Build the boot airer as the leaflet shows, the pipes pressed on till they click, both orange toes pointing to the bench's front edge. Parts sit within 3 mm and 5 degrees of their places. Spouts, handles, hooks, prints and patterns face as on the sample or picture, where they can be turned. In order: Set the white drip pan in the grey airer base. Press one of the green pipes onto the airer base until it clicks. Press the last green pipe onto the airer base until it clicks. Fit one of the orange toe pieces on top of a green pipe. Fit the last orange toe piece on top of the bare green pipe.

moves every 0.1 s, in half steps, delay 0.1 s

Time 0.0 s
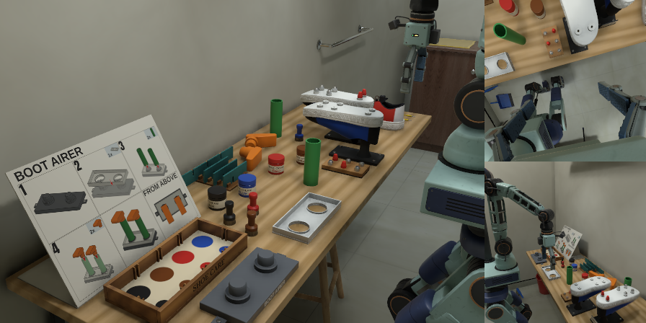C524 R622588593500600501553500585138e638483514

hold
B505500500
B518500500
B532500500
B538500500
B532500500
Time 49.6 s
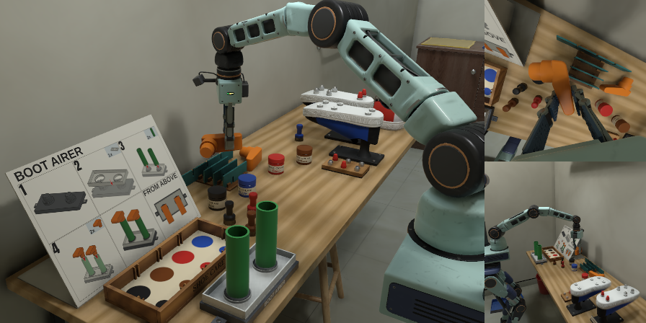C524 R489618566499600510489490599029e546528495

R498468415532508483500
R505472413530510484500
R511474410530510484500
R514476410533508484500
R518478411533508484500
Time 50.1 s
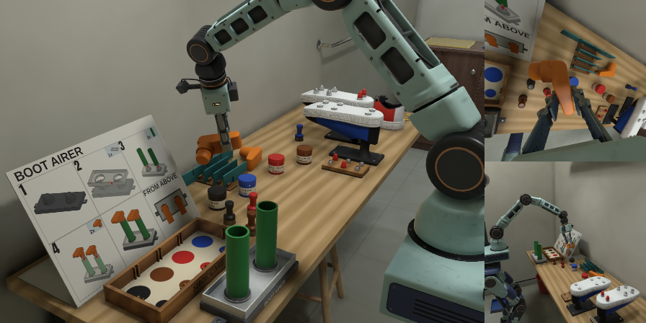C524 R489609543515591538494463593029e541507468

R521478411532510486500
R524478411532510486500
R528480412533510484500
R529482413533508484500
R532482413533508487500
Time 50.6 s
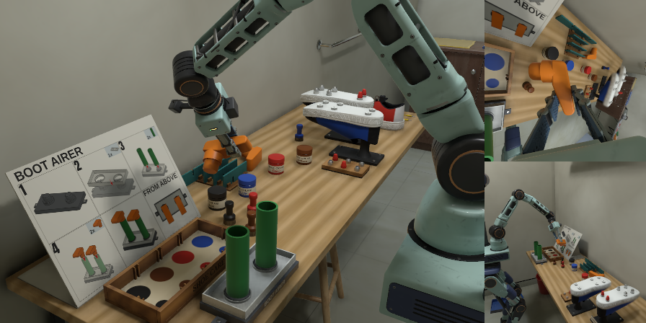C524 R494603519529573562494437577029e538501444

R535482416533508487500
R539482417533508487500
R539484417533508487500
R544484418535506488500
R547486418535506488500
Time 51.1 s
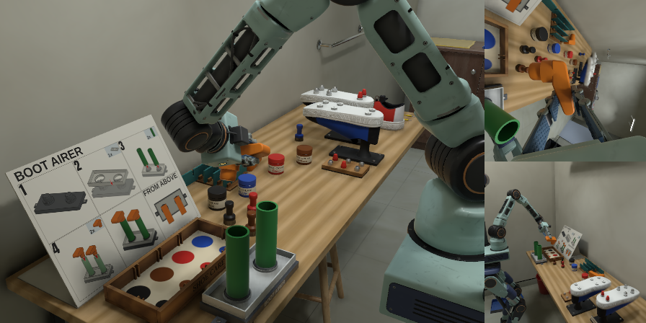C524 R504598496540546579489417554029e535502427

R548486420535506488500
R548488420535506488500
R547496421533506487500
R543504425532506488500
R531516445522504493500
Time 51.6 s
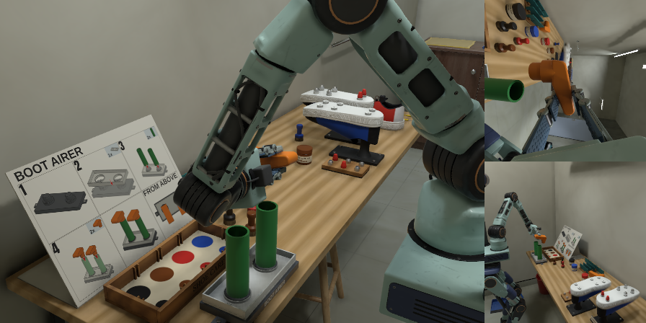C524 R517595474546514588481405525029e529509411

R521524465512504495500
R513518485
R504508496
hold
hold
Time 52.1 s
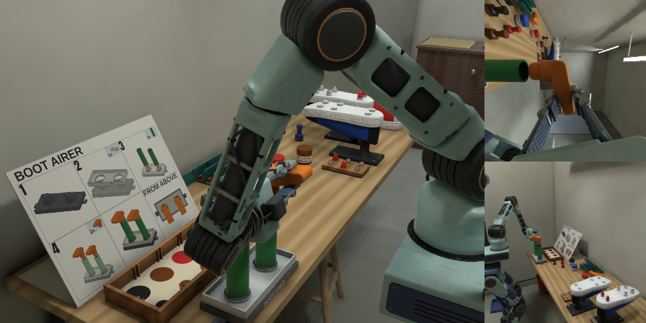C524 R522599465548501588478404514029e525517403

R499510501
R497518500
R497518500
R499516501
R500518500
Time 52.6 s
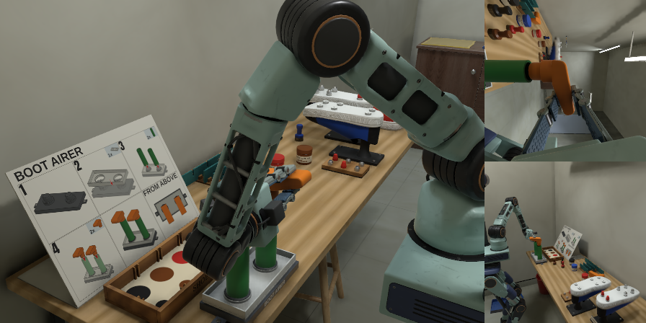C524 R522602465548502588478404514029e523519403

R500520500
R500524500
R499528501
R499528501
R499526501
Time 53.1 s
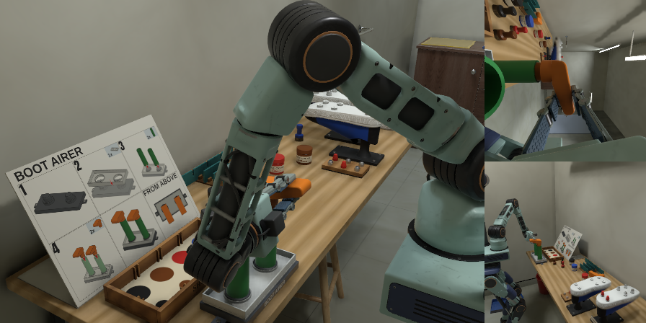C524 R522607465548501588478403513029e520524402

R499518501
hold
hold
R500506503496500499521
R500502503
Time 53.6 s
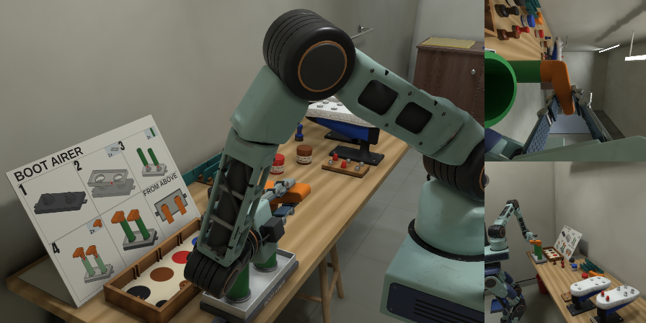C524 R522609465548501588478403513029e519526401

R499500501
R497498497
R490498481500500500500
R481500464
R470500444
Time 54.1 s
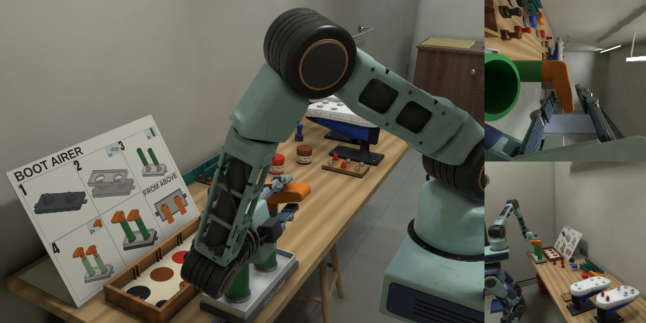C524 R520609463548502588478403514050e519525401

R464498435
R475498456
R492500485
hold
hold
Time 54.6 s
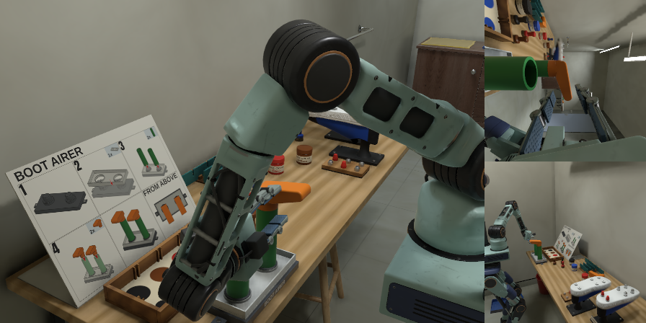C524 R514608452548502588478403514050e519528397

R495482503499500499500
R488460508496500496500
R488440522490498493500
R491424537484496491500
R493414550481496488500
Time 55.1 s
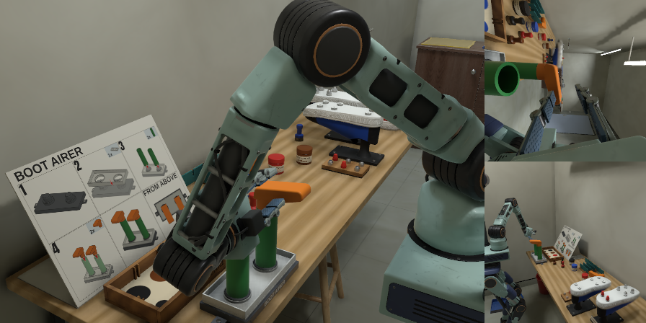C524 R512598456547505588474405519050e523521400

R495412557481496488497
R495414560481496488500
R495418565481496488500
R497426575481494488500
R497434584482494487500
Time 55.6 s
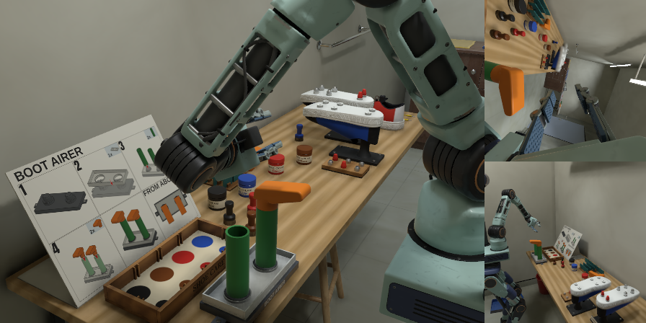C524 R511575472545518588464414536047e538501415

R496448591482494487500
R494462597484492488500
R496478604482492490500
R497490608481492488500
R496498606481490488500
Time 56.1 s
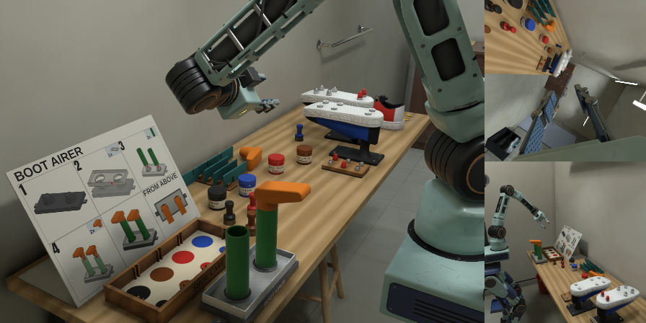C524 R510564499542529586452426548047e550492427

R496502606482490490500
R496502606482488490500
R495502608481488488500
R492502605482488490500
R492504605482488490500
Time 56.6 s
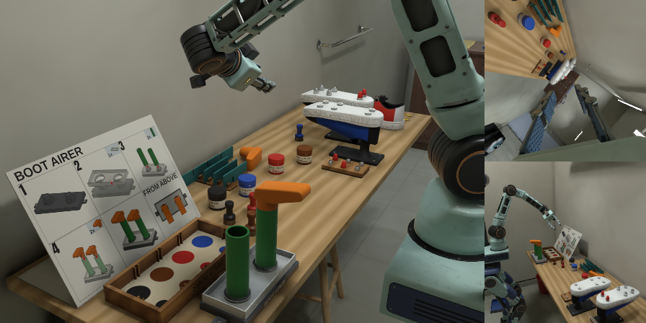C524 R509564528539539583440442555047e551492436

R493504607482488490500
R492506608481486491500
R489520605481486491500
R490534601484486491500
R489552593484486491500
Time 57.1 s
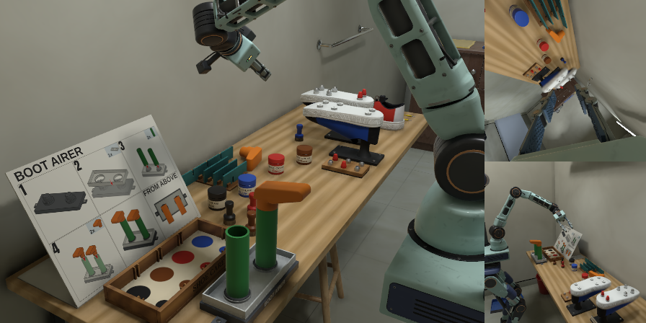C524 R507566557534550580429458557047e547496448

R490566585484486491500
R489580576484484491500
R489590566483484492500
R492596557483484492500
R491600551483484492500
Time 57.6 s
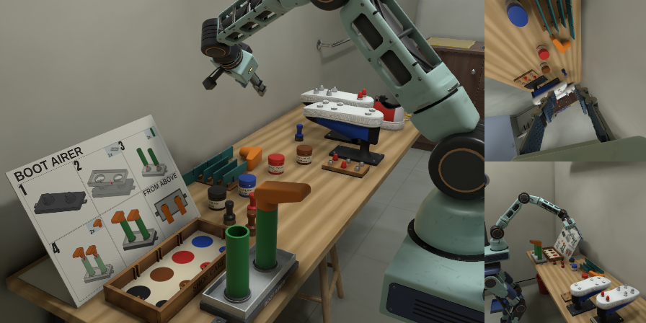C524 R506585579530559575419474553047e539507465

R491604546483484492500
R492606541484484494500
R492606539484482494500
R494604537484482494500
R495606541484482494500
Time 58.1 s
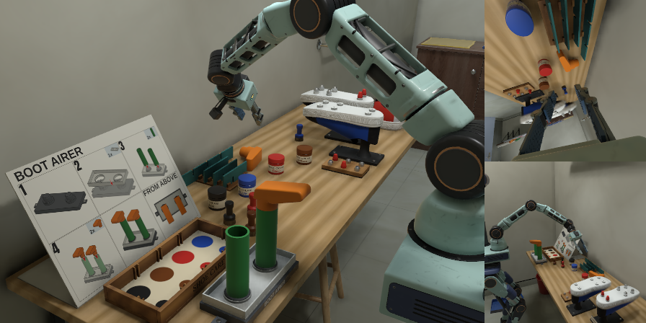C524 R504612591524568569411488543047e536521480

R497604543485484492500
R496598540487484494500
R496588537487484496500
R502570534491488498500
R503550527496492499500
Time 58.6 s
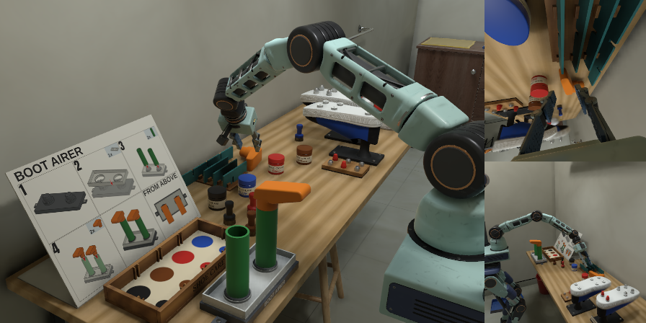C524 R504638602519576563405499531047e536541495

R499526513497496500500
hold
R500500500
hold
R500504503
R505524518
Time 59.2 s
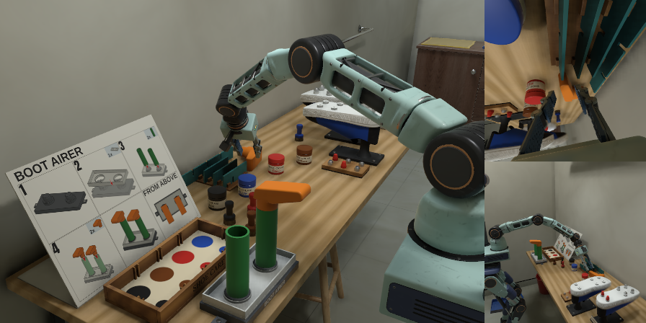C524 R504643605518577562404499528047e538548499

R509544535
R512548538
R510536531
R505524521
R504518514501498501467
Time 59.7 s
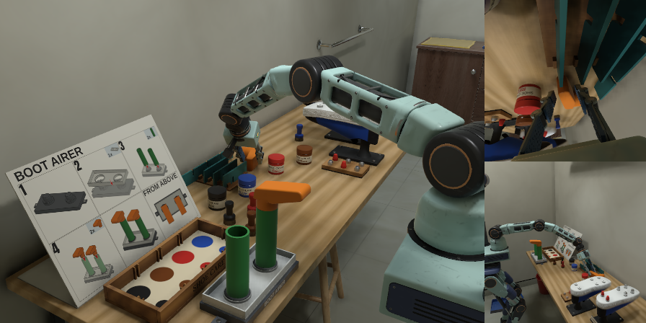C524 R506652612518577561404500529047e539561504

R502508507
R500502503
hold
hold
R500502500
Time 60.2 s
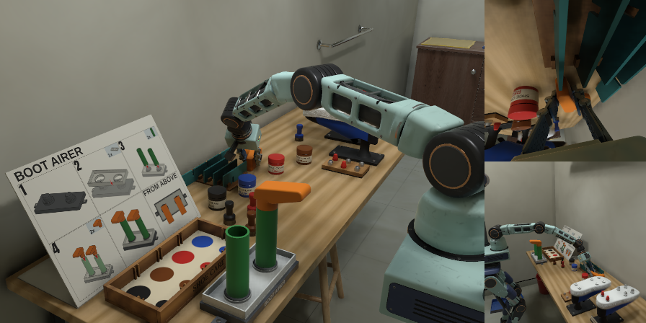C524 R507654614517577562404499528030e540564505

hold
hold
hold
R499478499
R497454495500498497500
R486428482501490493500
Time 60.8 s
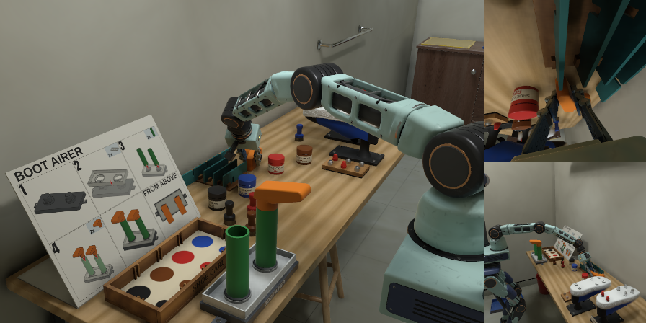C524 R507653614517577562404499528030e540562505

R475422465504482487500
R466428442506478484500
R458444422506474481500
R460456410506474478500
R461458403506474478500e473428428
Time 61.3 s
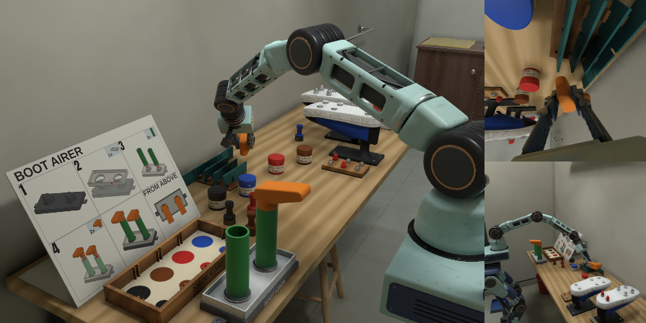C524 R499635602514572568401509511030e535540494

R464462403506474478500e479436427
R466464403507474477500e479444425
R469466403509474475500
R472466400509476475500
R477468396507476477500
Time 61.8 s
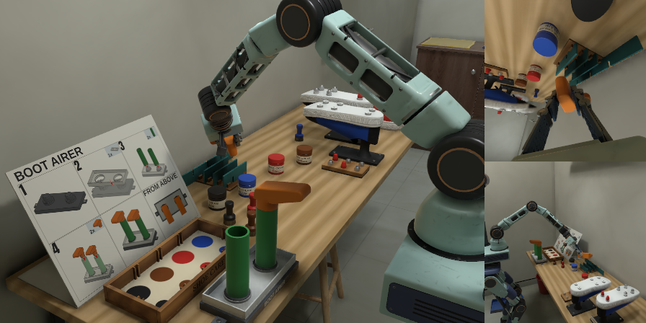C524 R489624575510564576406530487030e529523473

R483470396509476475500
R487470394509478475500
R489472396510478474500
R493474394510478474500
R496474394510478474500
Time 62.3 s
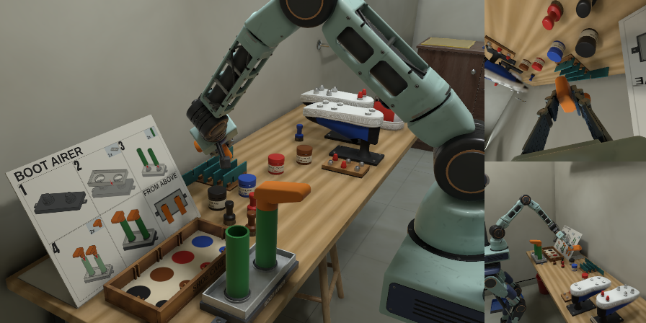C524 R484616547505556583420552470030e528511453

R499474394510480474500
R501476394511480472500
R503476395511482472500
R504476391511482472500
R508478392511482472500
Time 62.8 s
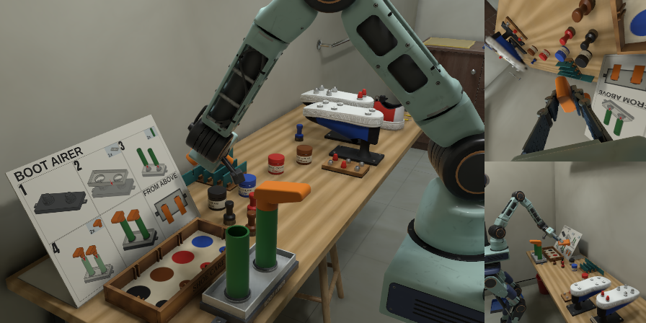C524 R484609517500547588443572461030e532504437

R510478393514482472500
R513478393514484472500
R516478396513486471500
R518478396513486471500
R524478395514486470500
